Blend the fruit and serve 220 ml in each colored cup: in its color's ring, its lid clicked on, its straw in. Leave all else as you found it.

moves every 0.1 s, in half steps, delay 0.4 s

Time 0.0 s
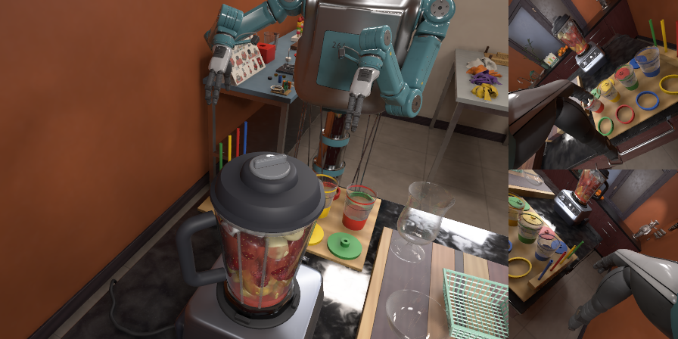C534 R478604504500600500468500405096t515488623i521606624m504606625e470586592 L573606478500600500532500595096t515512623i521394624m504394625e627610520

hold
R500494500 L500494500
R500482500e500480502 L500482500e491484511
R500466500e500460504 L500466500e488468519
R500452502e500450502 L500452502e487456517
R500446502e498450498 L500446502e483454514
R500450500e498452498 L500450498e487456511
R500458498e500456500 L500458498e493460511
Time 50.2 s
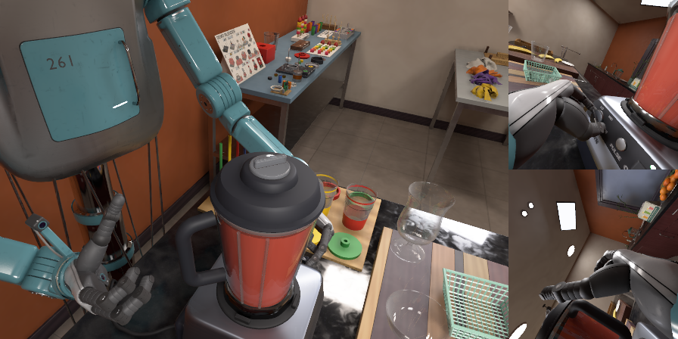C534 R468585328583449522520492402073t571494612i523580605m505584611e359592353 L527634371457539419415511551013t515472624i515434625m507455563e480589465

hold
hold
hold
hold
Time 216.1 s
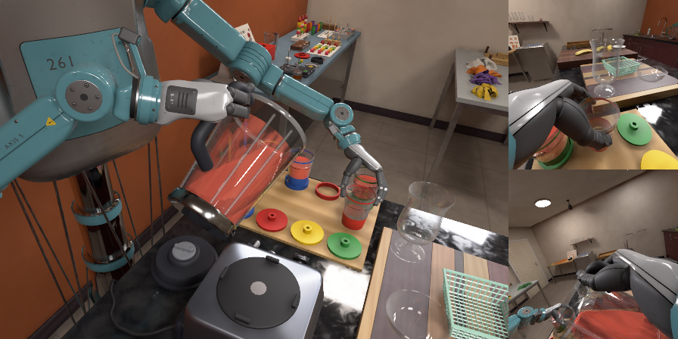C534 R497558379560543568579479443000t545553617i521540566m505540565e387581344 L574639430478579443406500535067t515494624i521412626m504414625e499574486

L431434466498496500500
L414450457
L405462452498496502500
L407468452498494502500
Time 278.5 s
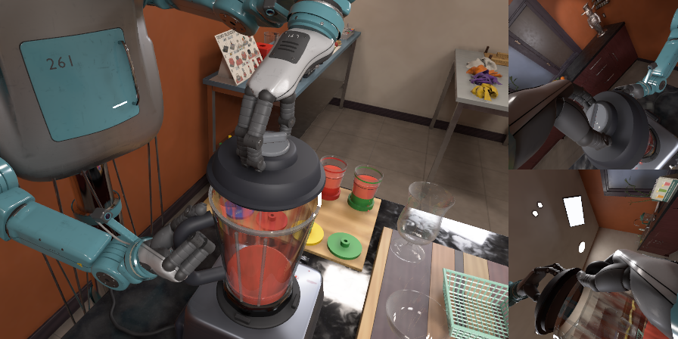C534 R488582341573439530529487405000t544553618i521540566m506540564e384597372 L505557348500600500554500584067t514494625i521413626m504414625e495528429

hold
Lt499483499i500512500m501506499
hold
hold
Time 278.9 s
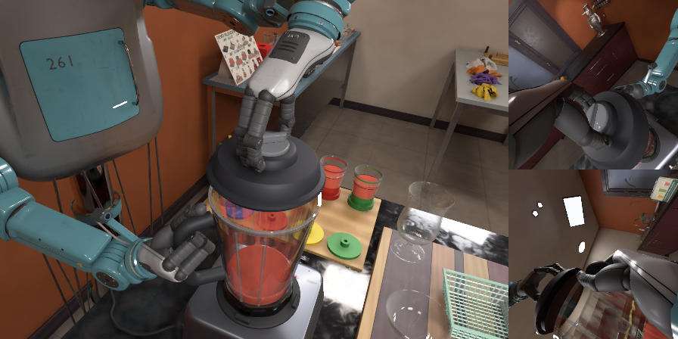C534 R488582341573439530529487405000t544553618i521540567m506540564e384597372 L505557348500600500554500584067t514494625i521413626m504414625e495528429

hold
hold
hold
Lt502482499i499511499
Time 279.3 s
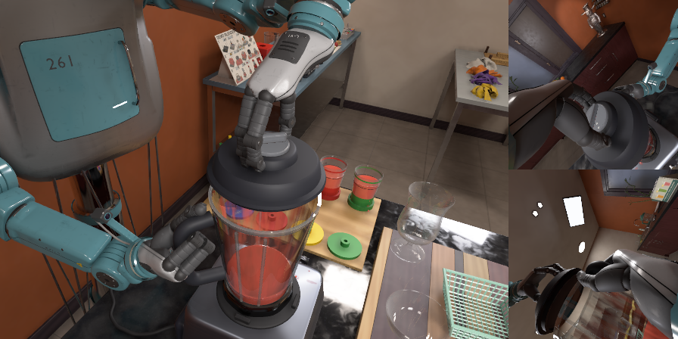C534 R488582341573439530529487405000t544553618i521540567m506540564e384597372 L505557348500600500554500584067t513495624i522413626m504413625e495528429

hold
hold
hold
hold
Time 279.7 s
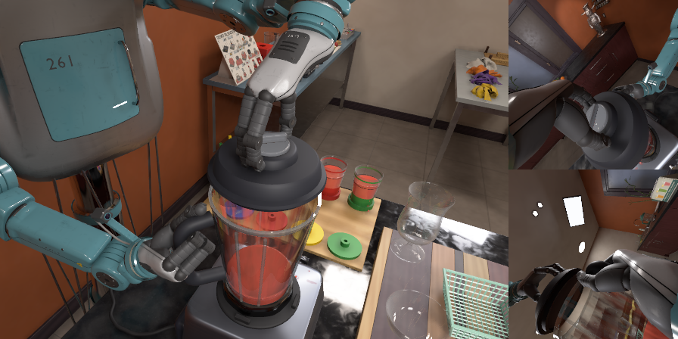C534 R488582341573439530529487405000t544553618i521540567m506540564e384597372 L505557348500600500554500584067t513495624i522413626m504413625e495528429

hold
hold
L503516494
L505530490
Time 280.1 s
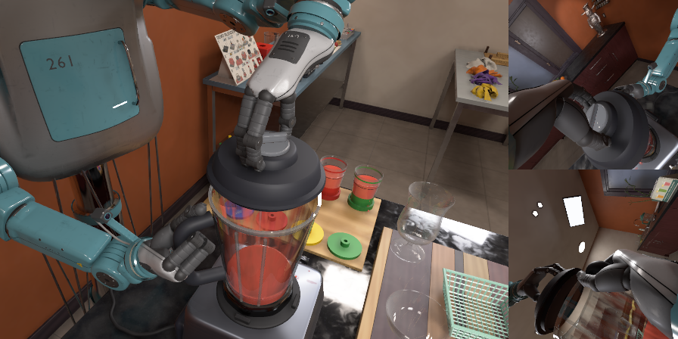C534 R488582341573439530529487405000t544553618i521540567m506540564e384597372 L505557348500600500554500584067t513495624i522413625m504414625e495528429

L503532490
L501526494t503482499i499511500m500506499
L502522500
L502518500
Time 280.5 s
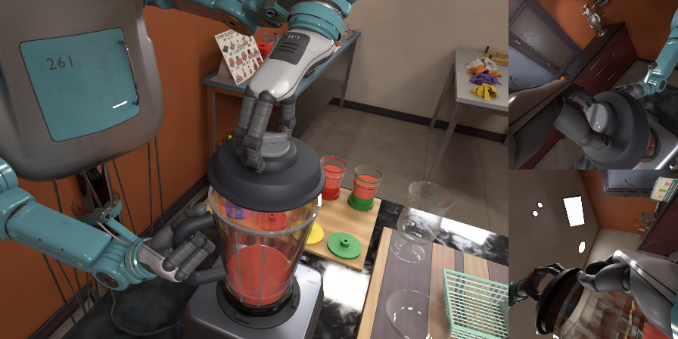C534 R488582341573439530529487405000t544553618i521540567m506540564e384597372 L505558348500600500554500584067t513495624i522413625m504414625e494528429

L502516500
L502520498
L502526498
L502532496
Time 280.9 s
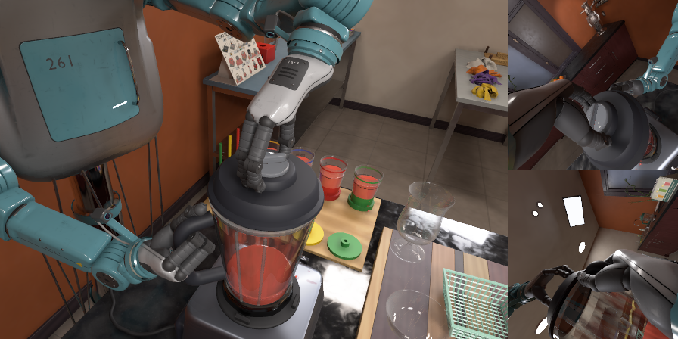C534 R488582341573439530529487405000t544553618i521540567m506540564e384597372 L505564347500600500554500584066t515494624i522412626m504413625e493531428

L504534496
L504534496
hold
hold
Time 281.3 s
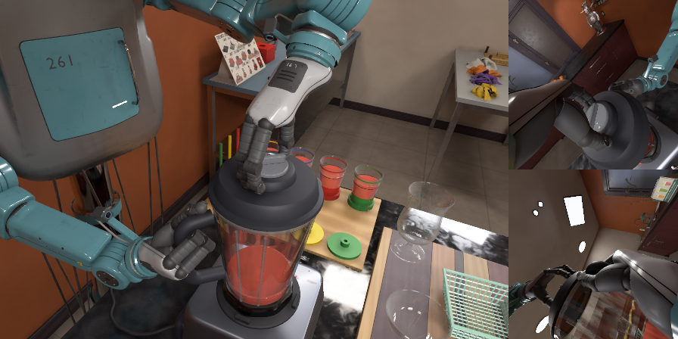C534 R488582342573439531529487405000t543552618i521540566m506540564e384597372 L505564347501600499554500584067t515495624i522413626m504414625e494532429

L504520496
L504508496
L504502496
L504498498
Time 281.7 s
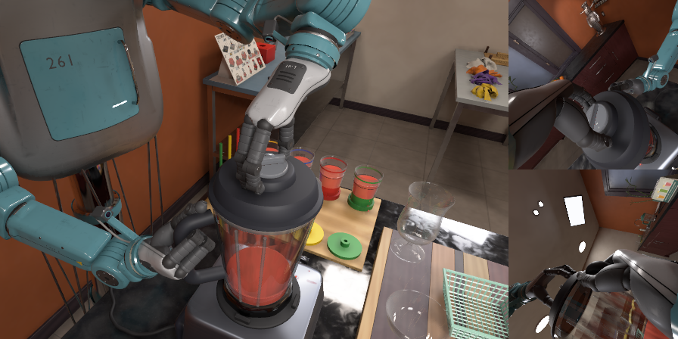C534 R488582342574440531528487405000t543552618i521540567m506540564e384597372 L505565347501600499554500584067t514496624i522414625m504415625e494532429

L504494500
L502494500
L502492498
L502490500
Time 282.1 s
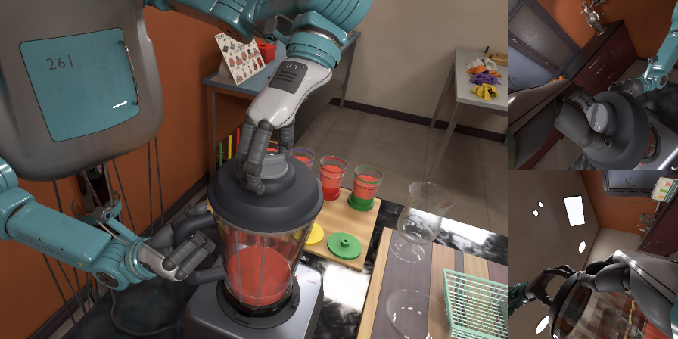C534 R488582341573439530528487405000t543553618i521540567m506540564e384597372 L505564347500600500554500584067t515495624i522413626m504414625e493532428

Lt500483499
hold
hold
L500496500t500488500i499509500m500505500
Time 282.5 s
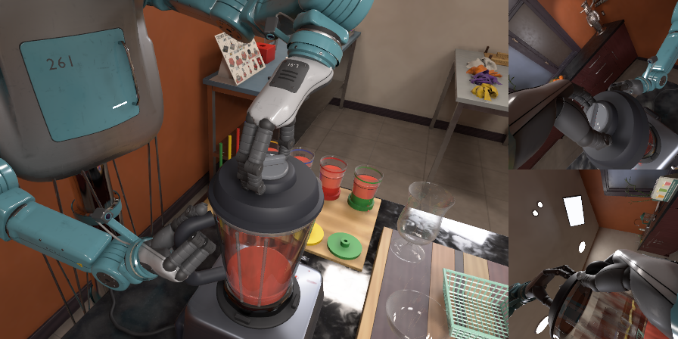C534 R488582341573439530529487405000t543553618i521540567m506540564e384597372 L505564347500600501554499584066t515494624i522412626m504413625e493531428

Lt500496500i500503500m500502500
Lt500501500i500499500m500499500
Lt500501500i500499500m500499500
Lt500502500i500498500m500498500
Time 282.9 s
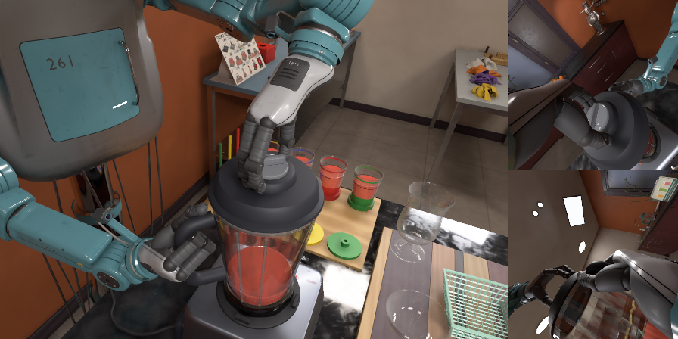C534 R488582341573439530529487405000t543553618i521540567m506540564e384597372 L505564347500600500554500584065t515493624i522412626m504413625e493531428

Lt500503500i500498500m500497500
Lt500507500i500494500m500494500
Lt500507500i500494500m500494500
hold
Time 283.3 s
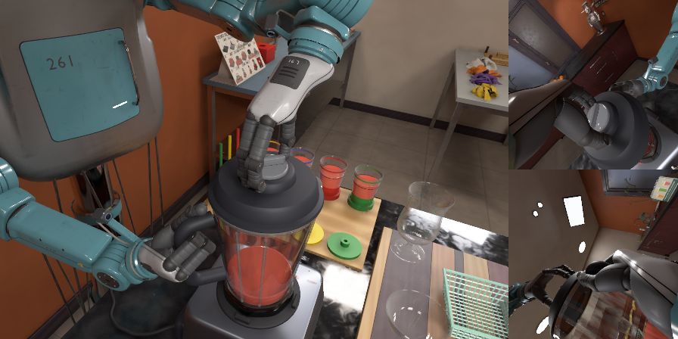C534 R488582341573439530529487405000t543553618i521540567m506540564e384597372 L505563347500600500554500584068t515494624i522411626m504412625e493531428

L500500498i499500500
hold
hold
hold
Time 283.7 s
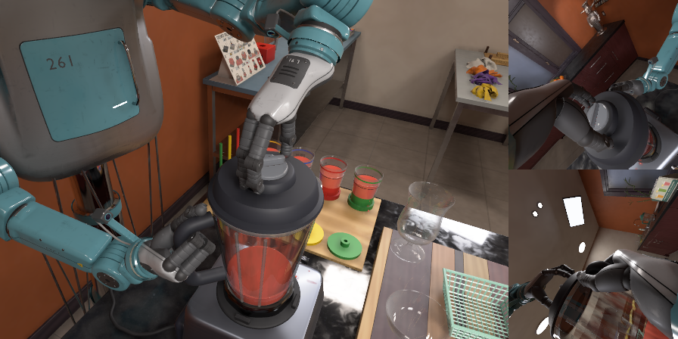C534 R488582341573439530529488405000t543553618i521540567m506540564e384597372 L505563347500600500554500584079t515500625i522405626m504407625e493531428

R498504498500500502500t496521489i501507504m499507507
Rt507535478i501520519m499520525
Rt508543469i502533530m500536538
Rt507544463i501554532m500553537
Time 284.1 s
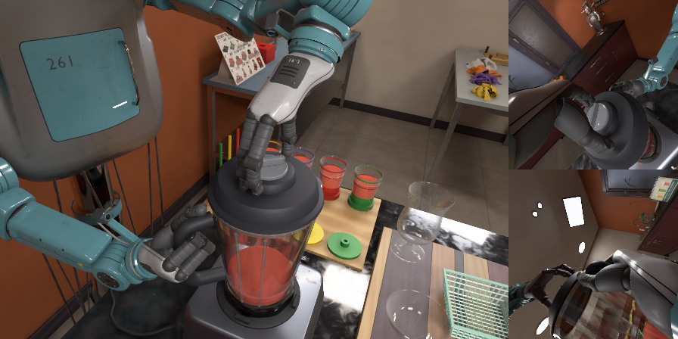C534 R488582341573439530528488405000t543553618i521540567m506540564e384597372 L505563347500600500554500584082t515502624i521405626m504405625e493531428

Rt500533470i501547521m500531522 Lm501504500
Rt495515485i502533507m500512507
Rt504500498i501504502m500496501
Rt506496500i500489501
